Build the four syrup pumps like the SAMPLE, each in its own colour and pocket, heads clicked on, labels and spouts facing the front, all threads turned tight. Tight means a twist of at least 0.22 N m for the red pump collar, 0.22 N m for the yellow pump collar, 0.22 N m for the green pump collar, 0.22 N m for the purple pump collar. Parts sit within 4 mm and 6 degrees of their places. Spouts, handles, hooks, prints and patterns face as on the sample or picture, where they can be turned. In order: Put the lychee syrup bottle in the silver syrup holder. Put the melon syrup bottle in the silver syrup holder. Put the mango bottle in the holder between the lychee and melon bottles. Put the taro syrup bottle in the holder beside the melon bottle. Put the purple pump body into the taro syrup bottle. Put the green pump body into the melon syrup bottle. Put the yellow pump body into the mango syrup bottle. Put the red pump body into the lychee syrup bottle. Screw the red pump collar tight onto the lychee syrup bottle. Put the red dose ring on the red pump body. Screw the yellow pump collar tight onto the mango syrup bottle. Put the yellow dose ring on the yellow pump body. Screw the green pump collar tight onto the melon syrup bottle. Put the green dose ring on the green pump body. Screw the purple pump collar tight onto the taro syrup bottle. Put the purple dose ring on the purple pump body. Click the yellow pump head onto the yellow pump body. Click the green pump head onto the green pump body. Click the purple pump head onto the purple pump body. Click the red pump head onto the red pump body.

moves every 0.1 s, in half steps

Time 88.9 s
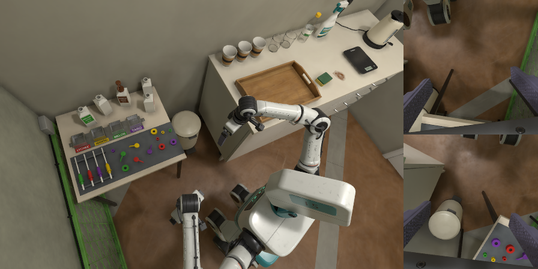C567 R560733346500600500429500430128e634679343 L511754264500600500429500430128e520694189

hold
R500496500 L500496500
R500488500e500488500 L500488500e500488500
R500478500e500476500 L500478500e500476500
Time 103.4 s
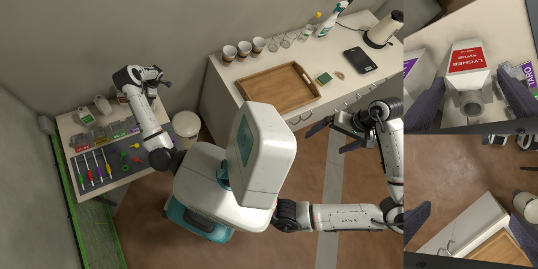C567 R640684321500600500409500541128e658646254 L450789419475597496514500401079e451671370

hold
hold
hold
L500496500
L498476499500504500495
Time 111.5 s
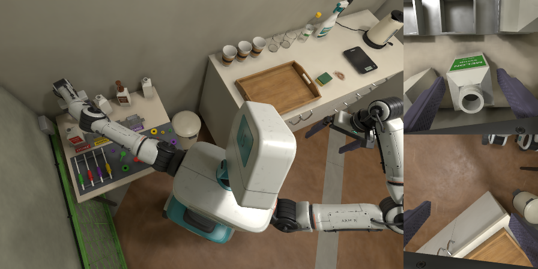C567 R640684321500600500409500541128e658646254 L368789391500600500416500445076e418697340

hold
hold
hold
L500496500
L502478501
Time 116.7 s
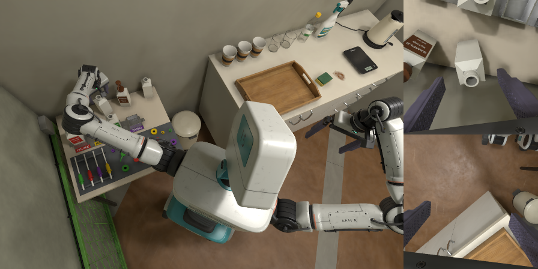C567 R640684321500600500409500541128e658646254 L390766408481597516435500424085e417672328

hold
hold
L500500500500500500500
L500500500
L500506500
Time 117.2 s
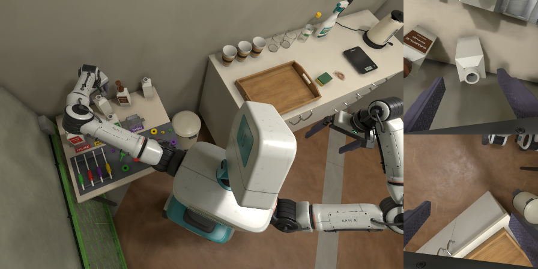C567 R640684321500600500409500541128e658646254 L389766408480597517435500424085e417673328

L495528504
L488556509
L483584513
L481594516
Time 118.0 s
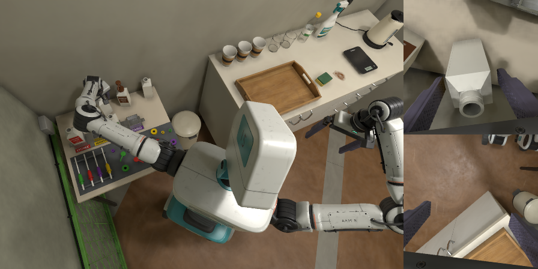C567 R640684321500600500409500541128e658646254 L385789412480597517435500424077e417688337

hold
hold
hold
L499496502
L498478499497510501500
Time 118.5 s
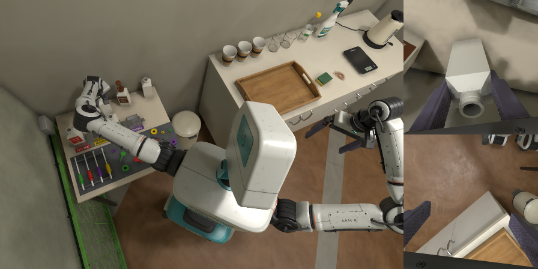C567 R640684321500600500409500541128e658646254 L385788412480597517435500424055e417688337

L493460496494522499500
L480452483490544496500
L469456471489566495500
L462464460490574496500
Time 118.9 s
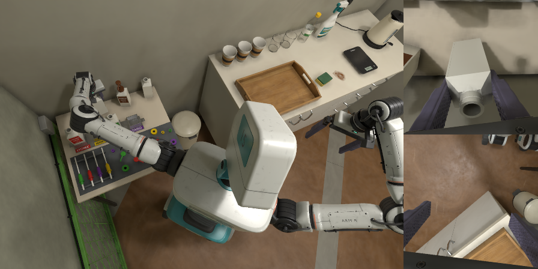C567 R640684321500600500409500541128e658646254 L381779409488598516414498449055e416684334

L461472450490578496500
L466478441493578496500
L476484436495578497500
L489488430498578496500
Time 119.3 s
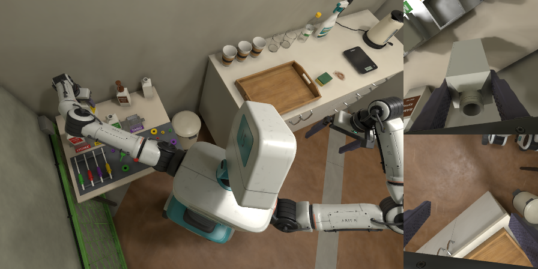C567 R640684321500600500409500541128e658646254 L374774396500599515400500505055e414681328

L502490428499578494500
L518496429501580494500
L531500432506580494500
L539502437509576494500
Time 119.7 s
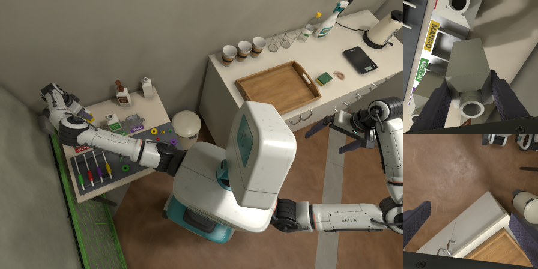C567 R640684321500600500409500541128e658646254 L377773380513598514421502561055e412678318

L544504445509572494500
L539506460508558495500
L529508476505540496500
L516504489502520497500
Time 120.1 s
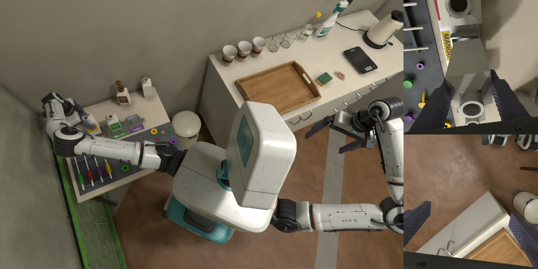C567 R640684321500600500409500541128e658646254 L385774371522597512454500589055e412678309

hold
L500500500500502500500
hold
hold
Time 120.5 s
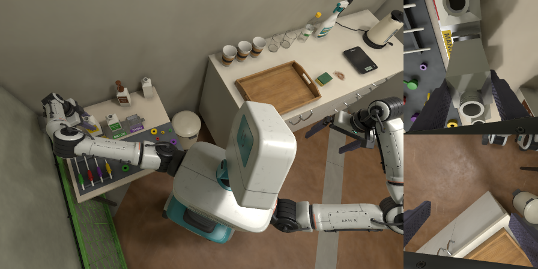C567 R640684321500600500409500541128e658646254 L386775371523597511457500591055e412678309

L498516499
L498534499
L497542501
L497542501
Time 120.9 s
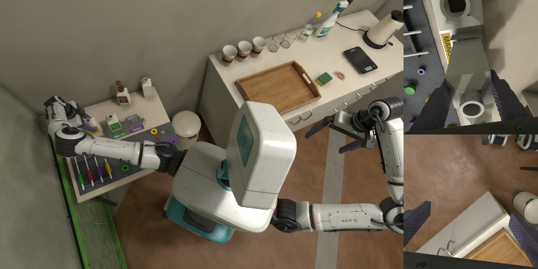C567 R640684321500600500409500541128e658646254 L385781371524597511457500590055e411681311

L500538500
L500534500
L500520500
hold
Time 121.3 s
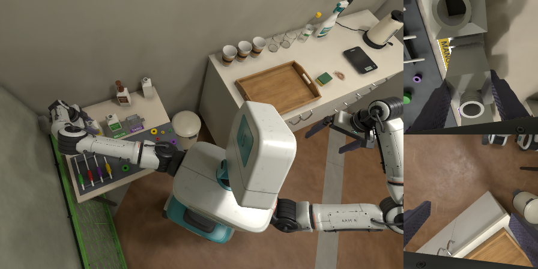C567 R640684321500600500409500541128e658646254 L385788371524597511457500590056e411684313

hold
L500500500500500500520
hold
hold
hold
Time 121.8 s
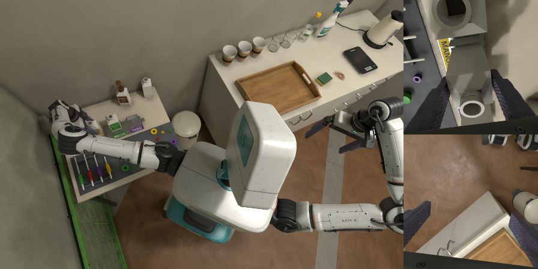C567 R640684321500600500409500541128e658646254 L385788371524597511457500590075e411684313

hold
hold
L497488498e502490501
L490464496
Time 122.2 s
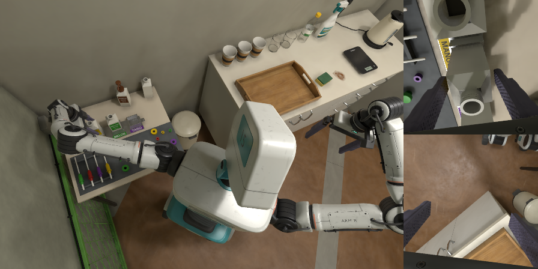C567 R640684321500600500409500541128e658646254 L385786370524597511457500590076e411683314

L485442493
L484432492
L498442496
L521460508
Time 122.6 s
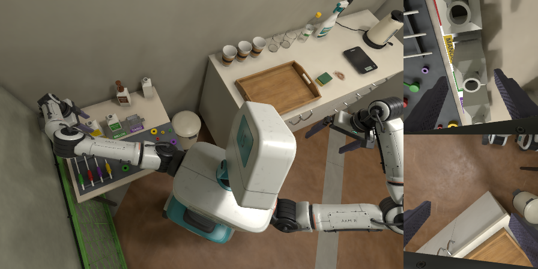C567 R640684321500600500409500541128e657646254 L384773370523597511457500590076e412678309

L550472522
L576472533
L590468537
L593466539e511466502
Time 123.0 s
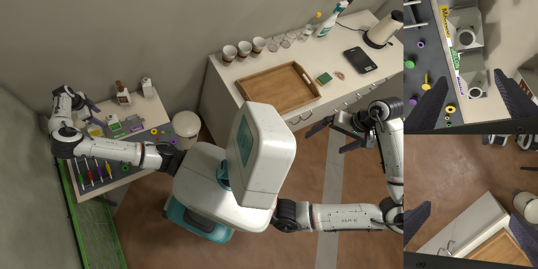C567 R640684321500600500409500541128e657646254 L401766377523597511457500590076e413672307

L593466539
L595466540
L594466542
L593468539
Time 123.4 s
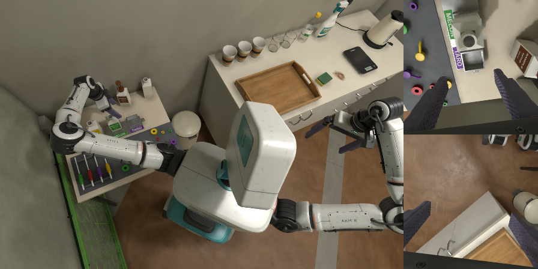C567 R640684321500600500409500541128e657646254 L421758386523597511457500590076e415666309

L595468540
L595466540
L593466539e507494535
L592468538e506498539
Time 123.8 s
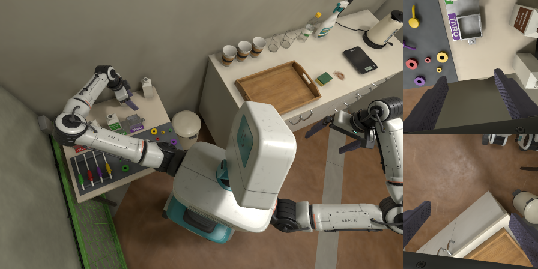C567 R640684321500600500409500541128e657646254 L442751395523597511457500590076e417664315

L579472535e505504538
L561478526
L537486516
L515494507
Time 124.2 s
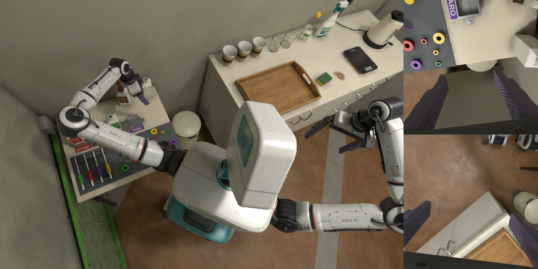C567 R640684321500600500409500541128e658646254 L454747400523597511457500590076e417665322

hold
L500500500
hold
B500500503
L498500499 B498500514
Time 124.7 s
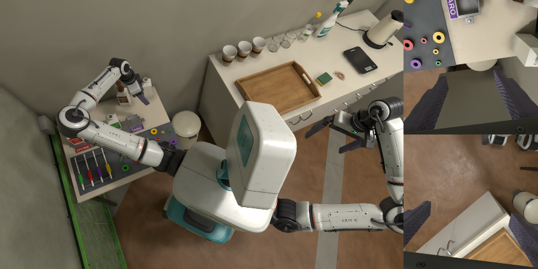C567 R640684321500600500409500541128e658646255 L454747400523597511457500590076e417665322

R499500502 B496500531
L497500498 B494500546
L497500498500498500500 B492500557
R497500501 B491499564
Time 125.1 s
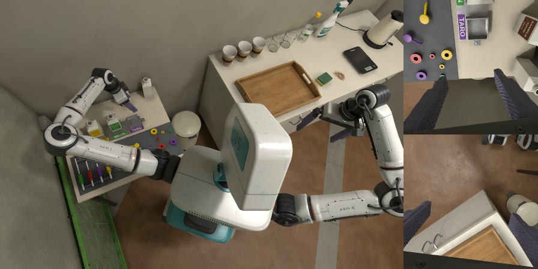C567 R631684332500600500404500529128e657646268 L436747385522597514445500584076e411665303

L499500497 B491499567
R500500500 B492499566
B493500560
B494500550
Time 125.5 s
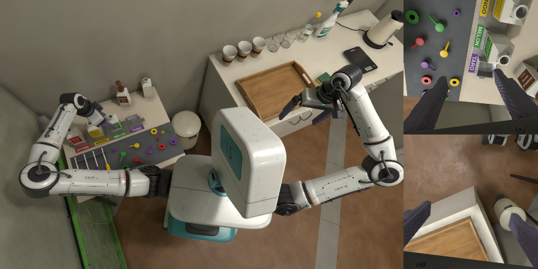C567 R615684346500600500400500509128e654646289 L414747359518597518429500571076e405665273

B495500537
L502500501 B497500521
R503500499 L501500503
L502500504
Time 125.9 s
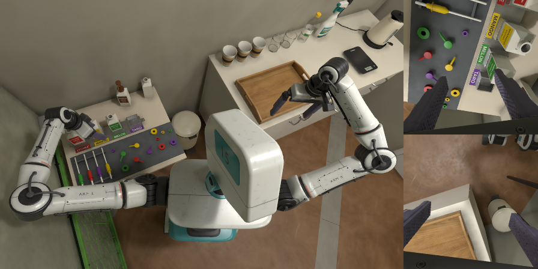C567 R609684350500600500400500502128e651646297 L407747348517597520424500565076e405665262

hold
hold
hold
hold
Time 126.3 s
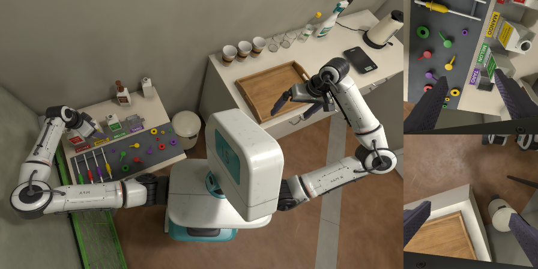C567 R609684350500600500400500502128e652646296 L407747349517597519424500566076e405665263

hold
hold
L501500503
hold
L500500500
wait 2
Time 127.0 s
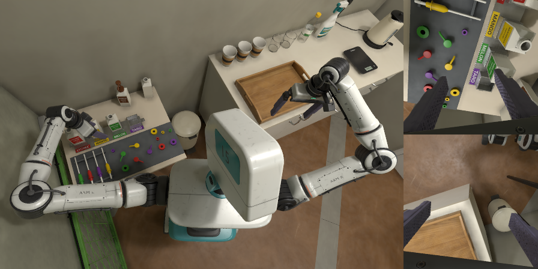C567 R609684350500600500400500502128e652646296 L407747349517597519424500566076e405665263

hold
Le493518496
Le486538492
Le486544492
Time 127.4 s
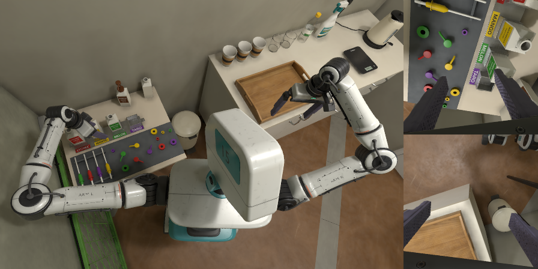C567 R609684350500600500400500502128e652646296 L407747349517597520424500566076e403669262

Le488542493
Le489542495
Le490538496
Le493534500
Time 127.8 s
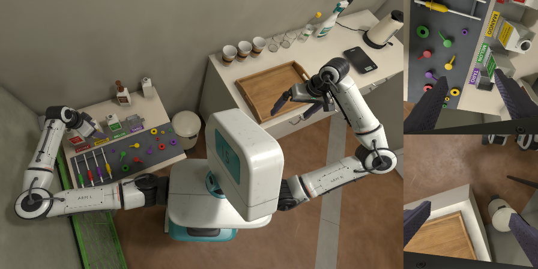C567 R609684350500600500400500502128e652646296 L407747349517597520424500565076e401678261

Le494532499
Le494532501
Le496528500
Le496524502
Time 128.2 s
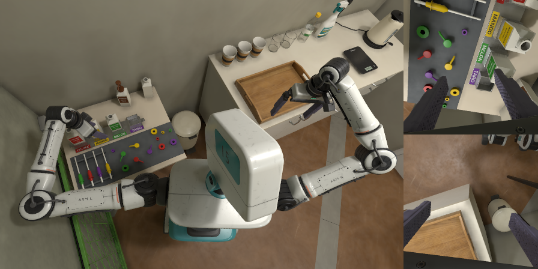C567 R609684350500600500400500502128e652646296 L407747349517597520424500565076e400685261

hold
hold
L512502522502494501509
L526504545502486501500
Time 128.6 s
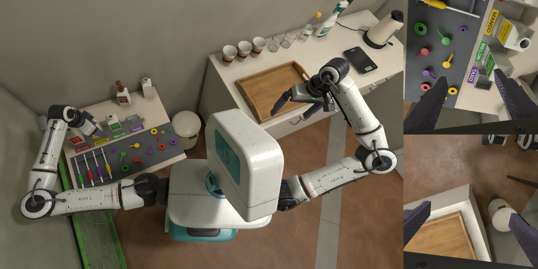C567 R609684350500600500400500502128e652646296 L409747352516597521422499563076e399687262

L536506567503478502500
L543508583506474501500
L548510589506472501500
L550512590506470501500
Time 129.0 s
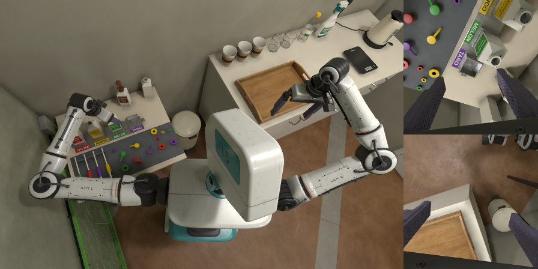C567 R609684350500600500400500502128e652646296 L419749370510596526411496546085e398692277

L549512592507472500500
L547510591507472500500
L547512591509472501500
L547514591510472499500
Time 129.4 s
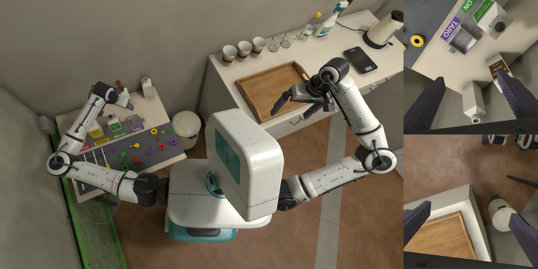C567 R609684350500600500400500502128e652646296 L429752391503594533404494526085e401701297

L546516590510472499500e532522581
L545516591510472499500
L545516591510472499500
L543522590511472497500
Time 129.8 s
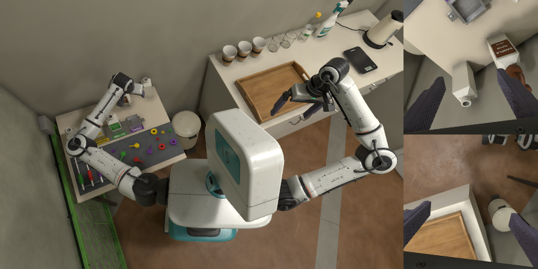C567 R609684350500600500400500502128e652646296 L440755411497592539400495504085e410706315

L542524592511472497500
L540526591511474497500
L535532588514474497500
L528538581514476497500
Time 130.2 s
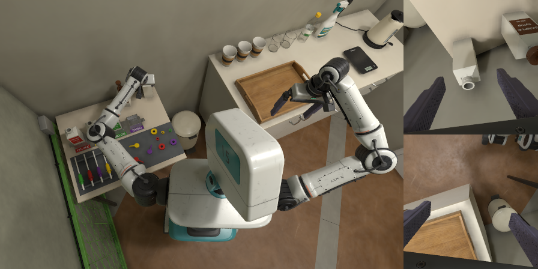C567 R609684350500600500400500502128e652646296 L448762431490589545401498483085e423711331

L516538562511480497500
L505532541508486498500e528508520
L498520518
L498506503
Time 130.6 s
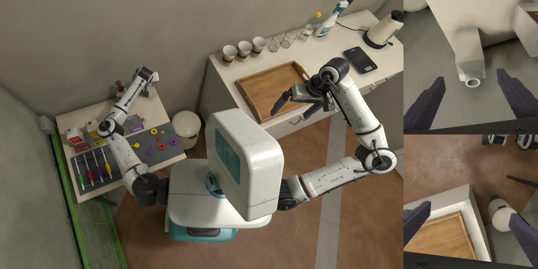C567 R609684350500600500400500502128e652646296 L450767438487587548403500475085e430713336

L500502500500500500500
L500500500
hold
L498504503
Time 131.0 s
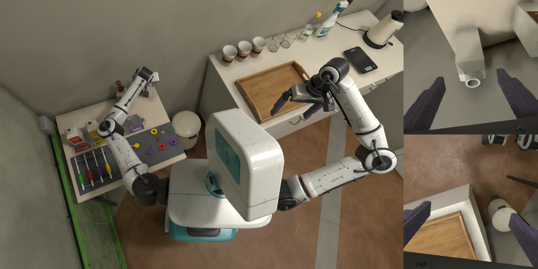C567 R609684350500600500400500502128e652646296 L450768438487587548403500475085e431713336

L493524515
L491550530
L488572542
L488582546
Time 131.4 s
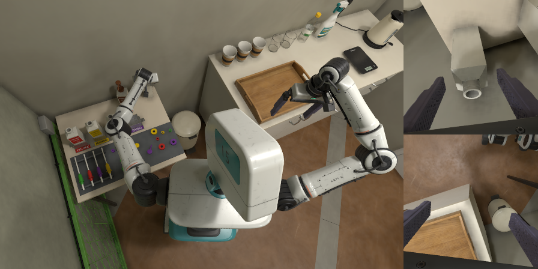C567 R609684350500600500400500502128e652646296 L447780446487587548403500475085e437716339

L489566536
L493542522502500501466
L498518511
hold
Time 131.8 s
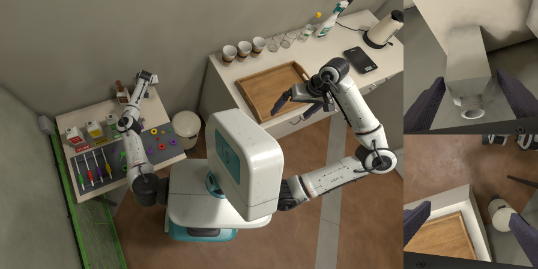C567 R609684350500600500400500502128e652646296 L446788450487587548403500475085e446719343

L499500502
hold
hold
L500496500
L502480497500504500500
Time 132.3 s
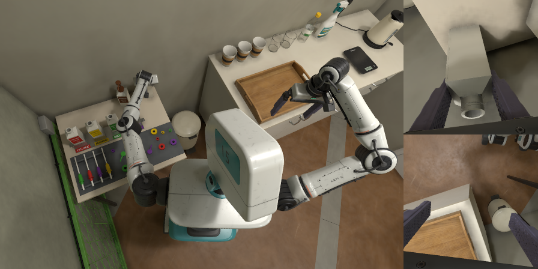C567 R609684350500600500400500502128e652646296 L446787450487587548403500475056e447719343

L505462492497512501500
L517452468493530500500
L529452438488548500500
L529462412488558500500e412490448
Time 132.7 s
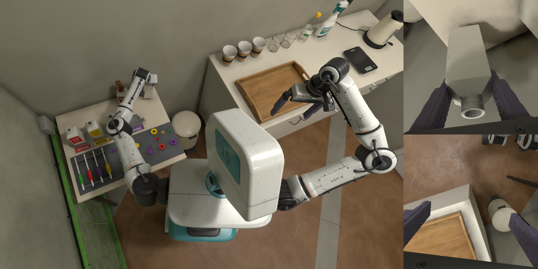C567 R609684351500600500400500502128e652646296 L450778443497589546400498496056e436717338

L525470395488564500500e411488435
L510480386491568499500e415490428
L495486384493570496500e420486420
L474490390497570493500e430486416
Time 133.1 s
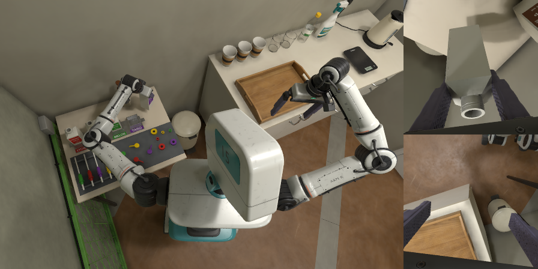C567 R609684350500600500400500502128e652646296 L452773419518591537411499545056e416714322

L457494395501568494500
L442500408504566493500
L435504422506562490500
L444506446508550491500
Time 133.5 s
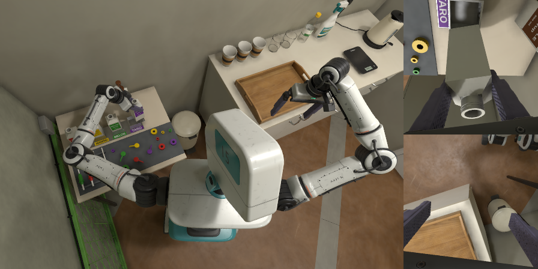C567 R609684350500600500400500502128e652646296 L441773398539588526443501582056e406711306

L458508469506534494500
L478506486503518499500
hold
hold
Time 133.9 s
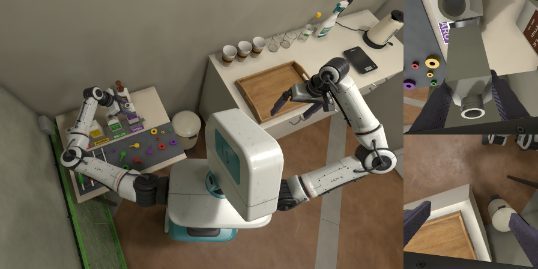C567 R609684350500600500400500502128e652646296 L435774394545587522457500590056e405711304

L500500500
L500504500
L498518499
L498534499
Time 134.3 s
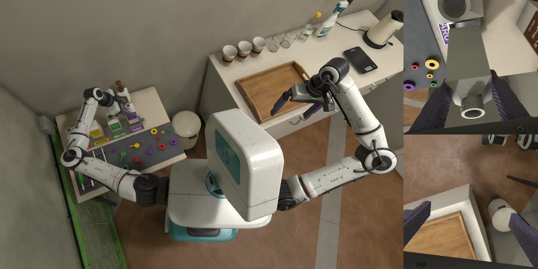C567 R609684350500600500400500502128e652646296 L435775394545587522457500590056e405712304

L500540500
L500540500
L498538499
L500534500
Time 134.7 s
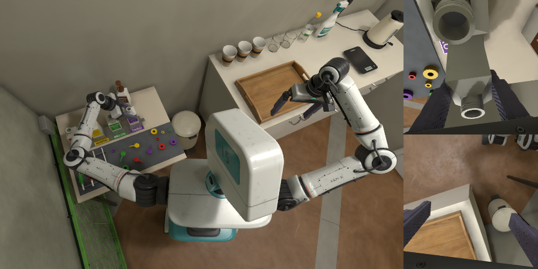C567 R609684350500600500400500502128e652646296 L435784394545587522457500590056e406715305

L500522500
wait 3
L500502500500500500520
hold
hold
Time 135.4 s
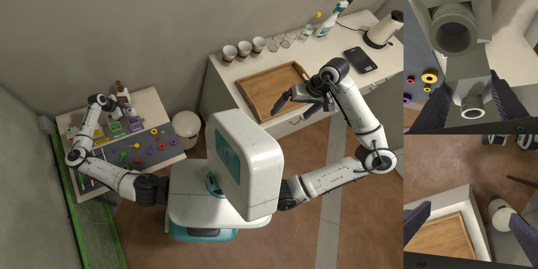C567 R609684350500600500400500502128e652646296 L435787394545587522457500590056e407716305

hold
hold
L500500500
L498494499
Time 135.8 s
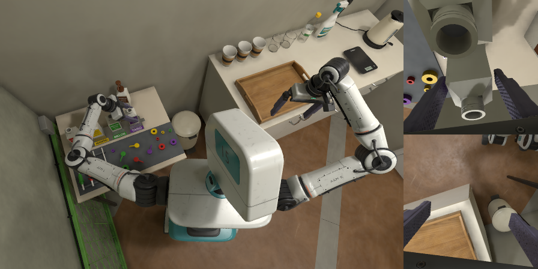C567 R609684350500600500400500502128e652646296 L435787394545587522457500590076e407716305

L489476495
L476454490
L466434483497496501500
L457420478496492502460
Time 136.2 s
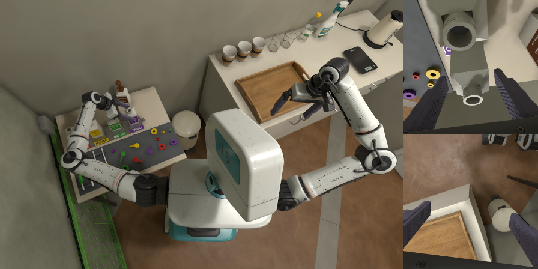C567 R609684350500600500400500502128e652646296 L430778392544587522456500590076e404712302

L455420477493482503460
L456430475491472504460
L459448463488468504500
L462464451488468504462
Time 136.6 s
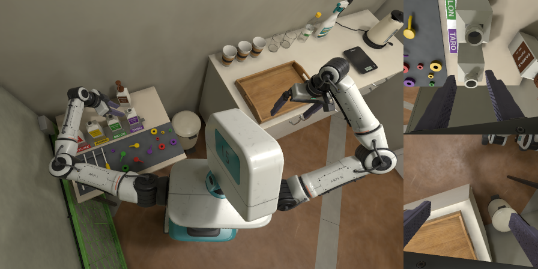C567 R609684350500600500400500502128e652646296 L420763385537590524439504580037e400704294

L470490439491468504500
L477512427491468504500
L481526420491466504500
L481532420492464505500e499444429
